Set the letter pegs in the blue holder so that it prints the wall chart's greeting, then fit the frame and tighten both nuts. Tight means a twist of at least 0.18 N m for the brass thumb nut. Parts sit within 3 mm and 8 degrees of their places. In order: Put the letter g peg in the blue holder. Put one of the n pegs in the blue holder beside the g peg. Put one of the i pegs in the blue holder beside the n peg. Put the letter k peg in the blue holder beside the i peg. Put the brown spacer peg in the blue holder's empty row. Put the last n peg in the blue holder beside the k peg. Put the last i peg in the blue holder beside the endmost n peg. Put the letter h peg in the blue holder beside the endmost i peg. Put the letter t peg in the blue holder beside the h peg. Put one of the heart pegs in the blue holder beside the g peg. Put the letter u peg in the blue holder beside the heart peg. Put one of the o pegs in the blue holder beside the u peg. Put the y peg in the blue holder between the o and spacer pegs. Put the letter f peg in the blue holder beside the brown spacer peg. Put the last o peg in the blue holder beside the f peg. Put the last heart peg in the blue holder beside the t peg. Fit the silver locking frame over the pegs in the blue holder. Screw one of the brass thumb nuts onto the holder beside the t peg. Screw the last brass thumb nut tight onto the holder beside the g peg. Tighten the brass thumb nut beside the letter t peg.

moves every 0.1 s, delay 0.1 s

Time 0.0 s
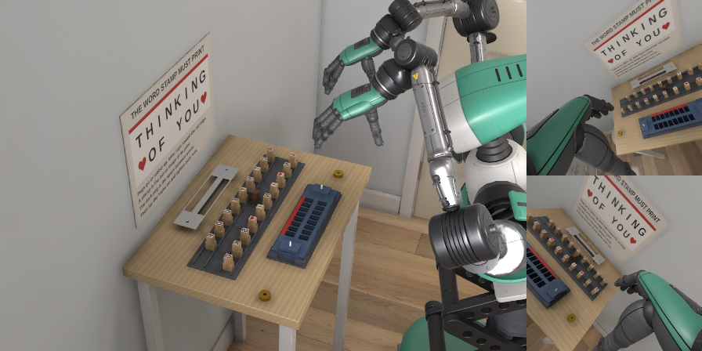C537 R553714616501600499401501512096t515488623i521606624m504606625r487607622l472604602e636690670 L541694535500600501599500487096t515512623i521394624m504394625r487393622l472396602e581696465

hold
Lm500502500
Li498500500m500519499r500511501l500502501
Li496500500m500544485r500542494l502524507
Li495500500m502555462r502563467l506554496
Lm502541456r503551448l507561468
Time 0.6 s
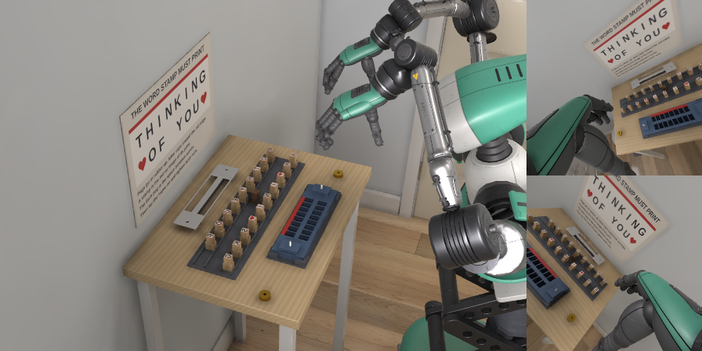C537 R553714616501600499401501512096t515488623i521606624m504606625r487607622l472604602e636690670 L541694535500600501599500487080t515512623i517394624m504439609r488437614l474423609e581696465

Li498500500m502518469l505539455
Ll501511465
Lm500501494l500499484
Li500501500m500500495r500499495l500499494
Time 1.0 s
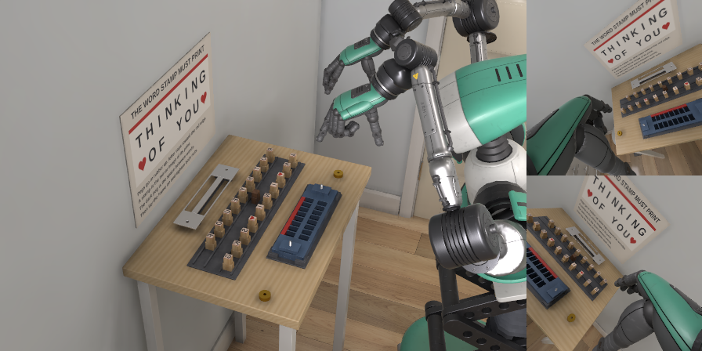C537 R553714616501600499401501512096t515488623i521606624m504606625r487607622l472604602e636690670 L541694535500600501599500487071t515512623i516395624m506457579r490460571l478462564e581696465

L498505502t500494501i500506501l501500497
L494513505t500489501i500511501
L493514505t500488501i500515501r500500499
L496508503t500487500i500514500
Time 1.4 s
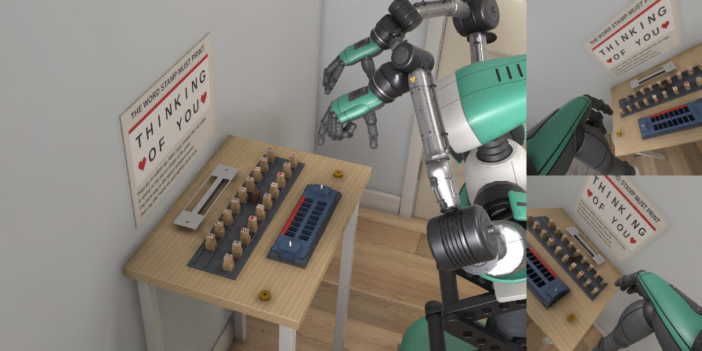C537 R553715616501600499401501512096t515488623i521606624m504606625r487607622l472604602e636690670 L539697537500600500599500487059t515504624i516404625m506456574r490460566l479461560e580697465

Lt500487500i500513500
Lt500487500i500513500
R501499500 Lt500487500i500513500
Lt500489500i500512500
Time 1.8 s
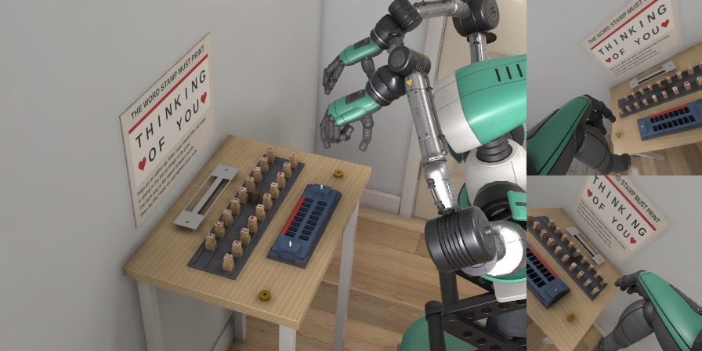C537 R553715616501600499401501512096t515488623i521606624m504606625r487607622l472604602e636690670 L539698537500600501599500487032t515487624i516424625m506456574r490460566l479461560e580698465

Lt500490500i500512500
Lt500491500i500504500
Lt500491500i500505500 B502499496
Lt500495499i500507499r500500499l500500499 B506495484
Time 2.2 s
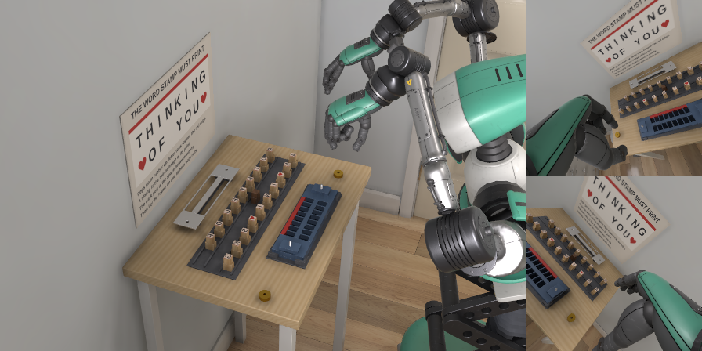C537 R553714616501600499401501512096t515488623i521606624m504606625r487607622l472604602e636690670 L539698537500600501599500487015t515475624i516433625m506457574r490460566l479461560e579698465

Lt499500500i499501500r499500500 B513488466
Lt500499500i500501500 B520482449
Lt501488497i501510497m500500498r500500498l500500499 B524478439
Lt500499500i499500500m500500501r501500500l500500501 B525477436
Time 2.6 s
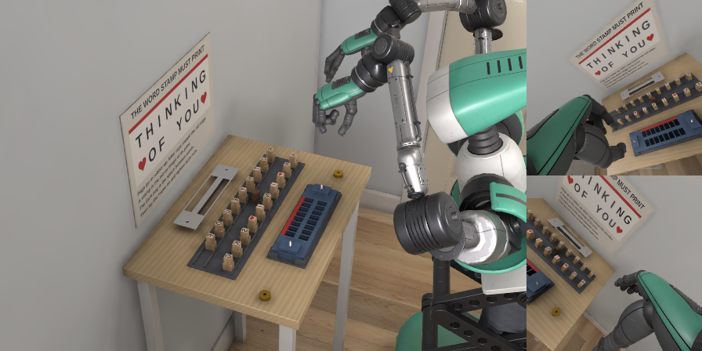C537 R554715636501600499403501525096t515488623i521606624m504606625r487607622l472604602e645690679 L531699560500600501597500474008t515471624i516438625m506457574r490460566l479461559e562698483

Lt500501501i499497501m500500501l500500501 B523479441
Lr500500501 B519483452
B512489469
Li500499500
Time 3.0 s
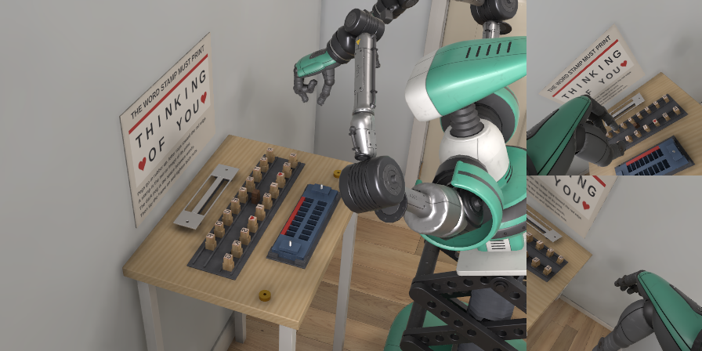C537 R559715657501600499407501537096t515488623i521606624m504606625r487607622l472604602e653690687 L526698584500600500593500462010t515471625i515436626m506456575r490460566l479461560e548698501

hold
hold
hold
hold
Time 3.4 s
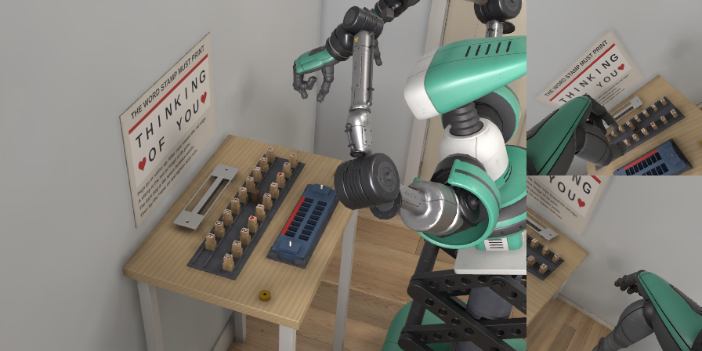C537 R560714657500600499408501538096t515488623i521606624m504606625r487607622l472604602e655690688 L526698585500600501592500461011t515472625i515436625m506456575r490460566l478461560e546698505

hold
hold
hold
R501498499 L501498499
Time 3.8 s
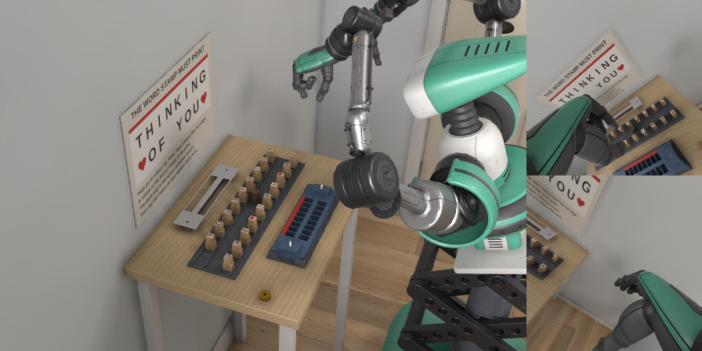C537 R560715658501600499408501538096t515488623i521606624m504606625r487607622l472604602e655690688 L525698586500600501592500461011t515472625i515436625m506456575r490460566l478461560e546698505

R501494500e504493497 L502494500e496500503
R502487500500500501500e507484494 L503487500500500501500e493497506
R503480499e509474492 L503480499e494490506
R503475498e509469492 L503476498e497485505
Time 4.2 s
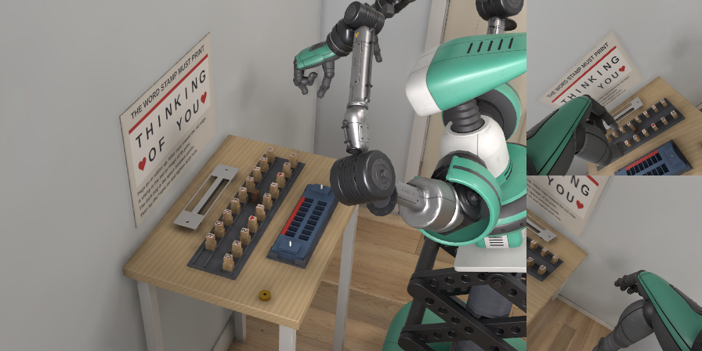C537 R560711658500600499408500538096t515488623i521606624m504606625r487607622l472604602e656687687 L526695586499600501592501461011t515472625i515436625m506456575r490460566l478461560e544697507

R502472499e507466491 L502472499e498482506
R501472500e507467491 L501472500500500500500e499481507
R500475501e506469493 L500475501e501481504
R500478501501500501500e506471494 L500478500e502482502
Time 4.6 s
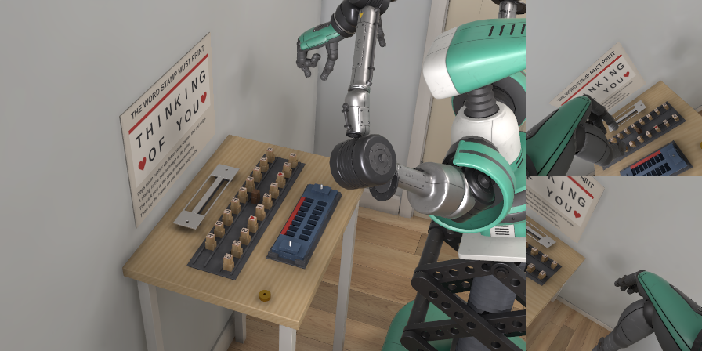C537 R561700657500600499408500538096t515488623i521606624m504606625r487607622l472604602e659674683 L527683585499600501592501461011t515472625i515436625m506456575r490460566l478461560e544690509

R500478500e505471494 L500479500e502482501
R500478500e504471494 L500478500e503481502
R500479500e503472495 L500479500e503481501
R500479500e503472495 L499479500e503482501
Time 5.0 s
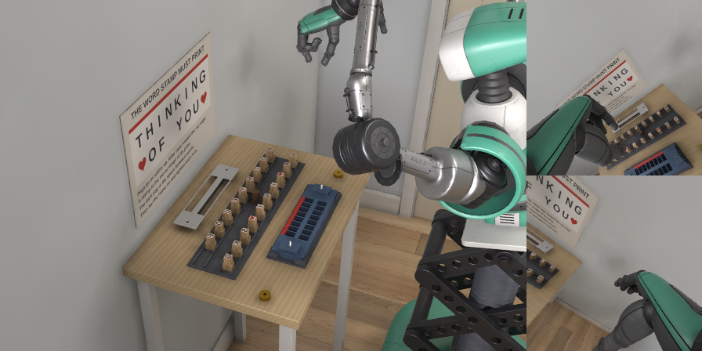C537 R561690657499600500407499538096t515488623i521606624m504606625r487607622l472604602e661662680 L527674585499600501592501461011t515472625i515436625m506456575r490460566l478461560e545682510

R500478500e503472495 L499479500e503482502
R499478500e502472495 L499479501e503482502
R500479501e502473495 L500479501e503482502
R500479501e502473495 L500479501e502482503
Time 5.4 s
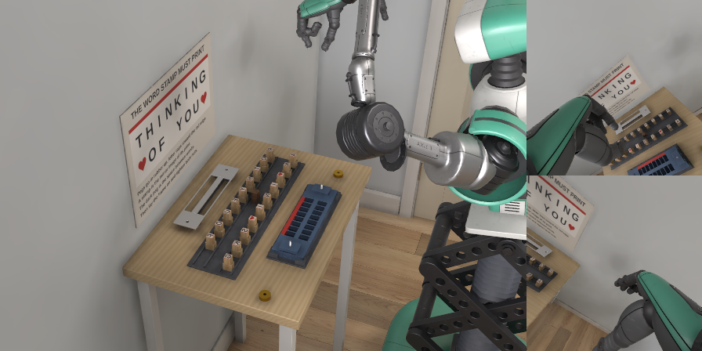C537 R561682657499600500408499538096t515488623i521606624m504606625r487607622l472604602e663651678 L527666585499600501592501461011t515472625i515436625m506456575r490460566l478461560e546674511

R499479500500500500500e501473496 L499479500e502483503
R499479500e500473496 L499479500e502483503
R499479501500500499500e500474496 L499479500e501483505
R499480501e500475497 L499480501500500499500e501485506
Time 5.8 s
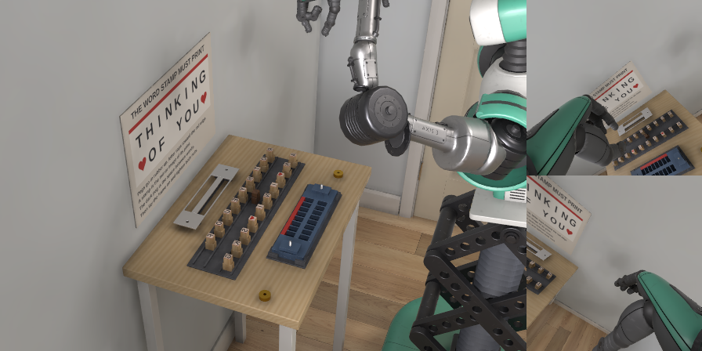C537 R560672657500600500408500538096t515488623i521606624m504606625r487607622l472604602e663637676 L526656585499600501592501461011t515472625i515436625m506456575r490460566l478461560e547665513

R499485501e500476498 L498485501e500487504
R499491501e501483499 L498491501e500492501
R499497500
L499501500
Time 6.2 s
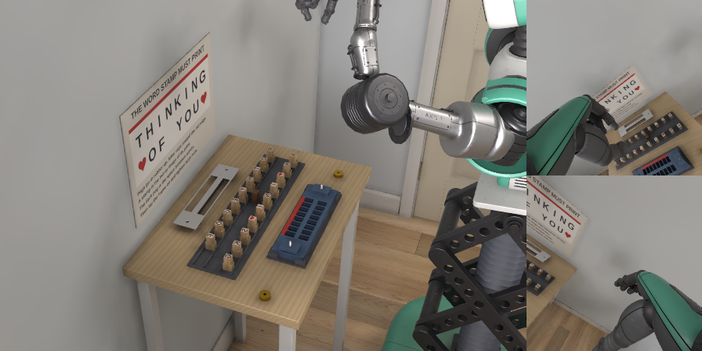C537 R560668658500600500408501538096t515488623i521606624m504606625r487607622l472604602e663630676 L526652586500600501592500461011t515472625i515436625m506456575r490460566l478461560e547662514

R499499500499500500500
hold
hold
hold
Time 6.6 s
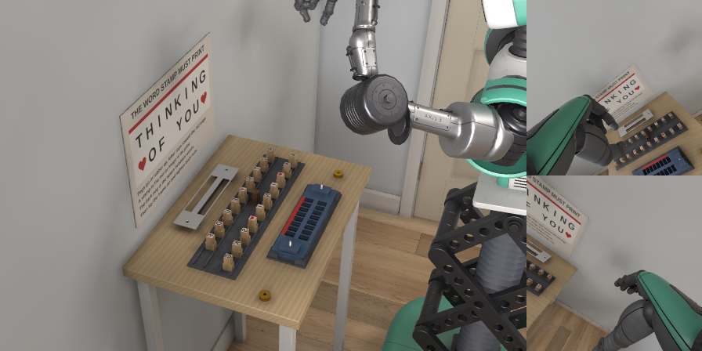C537 R559668658501600499408501538096t515488623i521606624m504606625r487607622l472604602e663630676 L525652586500600501592500461011t515472625i515436625m506456575r490460566l478461560e547662514

L499500500
L491508500501499501500
L479523500502496502500
L466540499504494504500e498523479
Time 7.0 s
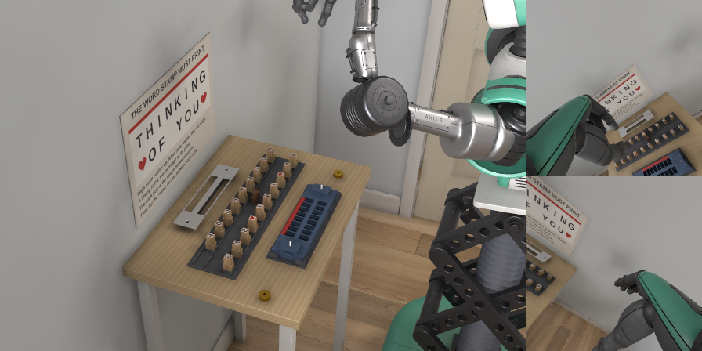C537 R560668658500600499408501538096t515488623i521606624m504606625r487607622l472604602e663630676 L522656586499600502593502463011t515472625i515436625m506456575r490460566l478461560e546665512

L457557497505493506500e499531470
L455574493505494507500e503540465
L460589489504496508500e509545458
L470601485503500508500e517542454
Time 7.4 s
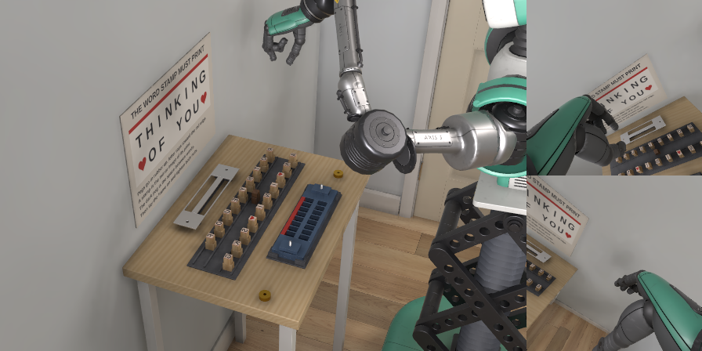C537 R560668658500600499408501538096t515488623i521606624m504606625r487607622l472604602e663630676 L506679585491599507595511471011t515472625i515436625m506456575r490460566l478461560e546675503

L485606480502503506500e525538451
L500603472501504504500e532532450
L511595463500503503500e537524453
L519583459499502502500
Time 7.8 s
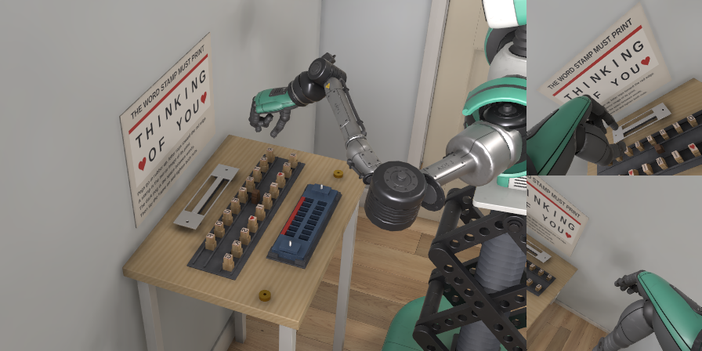C537 R559668658501600499408501538096t515488623i521606624m504606625r487607622l472604602e663630676 L500721576484598509593519468011t515472625i515436625m506456575r490460566l478461560e555690485

L525568462498503501500
L527554469497504499500
L524538477498503499500
L517523486499502499500
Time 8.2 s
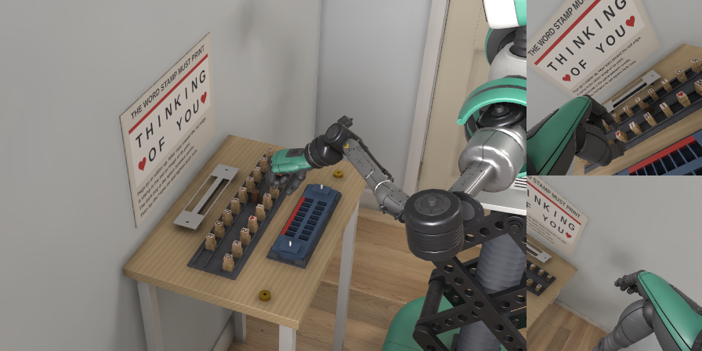C537 R560668658500600499408501538096t515488623i521606624m504606625r487607622l472604602e663630676 L511749560483598507591518464011t515472625i515436625m506456575r490460566l478461560e571694469

L509511493
hold
hold
hold
hold
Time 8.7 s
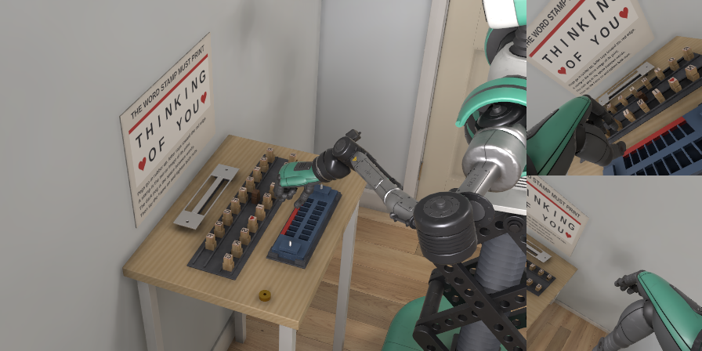C537 R560668658501600499408501538096t515488623i521606624m504606625r487607622l472604602e663630676 L513752559484598507591518463011t515472625i515436625m506456575r490460566l478461560e573693467

hold
hold
L500499501
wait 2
L498500498
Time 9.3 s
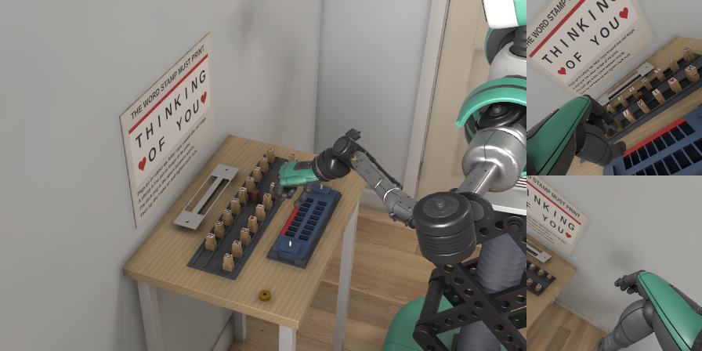C537 R560668658501600499408501538096t515488623i521606624m504606625r487607622l472604602e663630676 L513751559484598507591518463011t515472625i515436625m506456575r490460566l478461560e573693467

L490501490
L479503479
L468505469
L461506463500501500500
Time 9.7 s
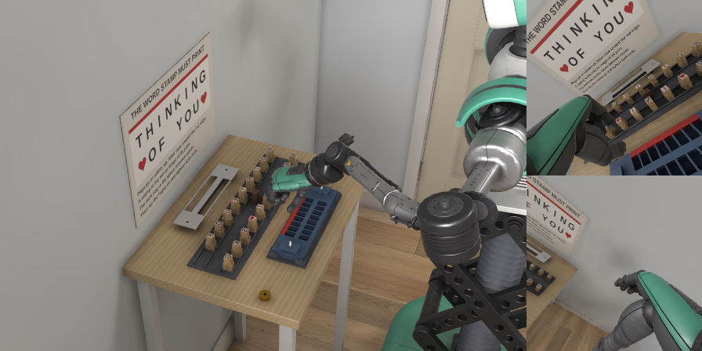C537 R560668658500600499408501538096t515488623i521606624m504606625r487607622l472604602e663630676 L505753552484598507591517463011t515472625i515436625m506456575r490460566l478461560e576692466

L458506461
L458505460
L459506461500500500500
L460506463
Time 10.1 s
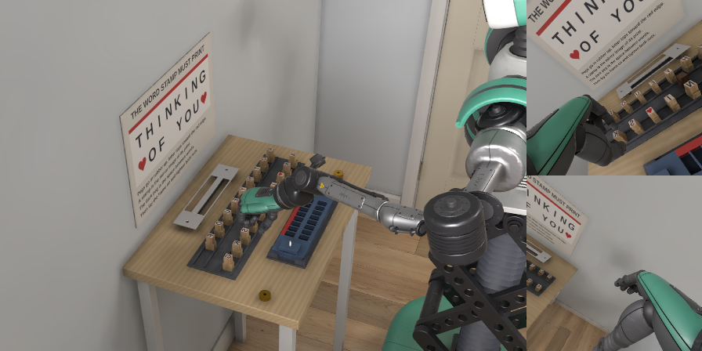C537 R560668658500600499408501538096t515488623i521606624m504606625r487607622l472604602e663630676 L488755536484599507591517462011t515472625i515436625m506456575r490460566l478461560e576691465

L468511471
L478514479
L490512490
L497505496
